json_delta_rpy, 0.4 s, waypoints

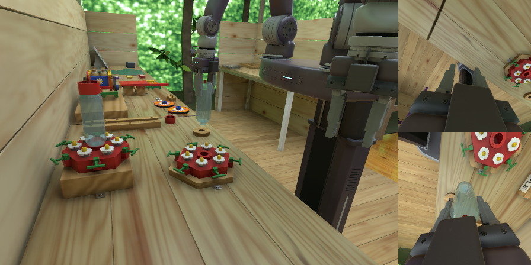R 363 -124 225, -1 -2 -100, 81 58 -1, 58. L 237 423 267, 0 1 -100, 57 -82 0, 44. Base. Camera 564 735 405, -20 -91 -37, -98 20 4

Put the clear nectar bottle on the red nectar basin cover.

{"right": {"position": {"x": 15.3, "y": 83.4, "z": -0.8}, "rotation": {"roll": 0.6, "pitch": -0.3, "yaw": 35.2}, "grip": 0.51}, "left": {"position": {"x": 0.0, "y": 0.1, "z": -0.1}}, "base": {"forward": 0.1, "left": 0.0, "turn_left": 0.0}}
